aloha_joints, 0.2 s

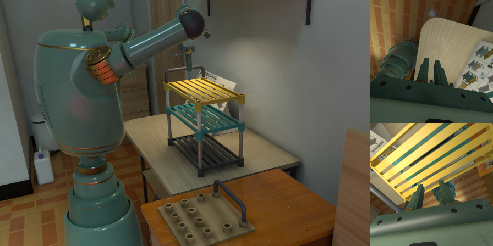R joints 124 31 -100 103 148 -108 128, 439 -113 411, 1 0 -100, -39 -92 0, 36. L joints 85 89 -72 127 133 -116 -17, 342 398 311, 1 -1 -100, 100 -8 1, 14. Torso joints 348. Base. Camera -236 -1413 714, 41 84 -35, 89 -46 -5
[1.492, 1.548, -1.262, 2.210, 2.316, -2.033, -0.305, 0.12, 2.156, 0.533, -1.742, 1.802, 2.576, -1.885, 2.238, 0.32, 0.348, 0.000, 0.000, 0.000]

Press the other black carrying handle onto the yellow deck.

[1.491, 1.548, -1.263, 2.211, 2.314, -2.033, -0.304, 0.12, 2.195, 0.698, -1.793, 1.917, 2.575, -1.893, 2.321, 0.32, 0.348, 0.000, 0.000, 0.000]
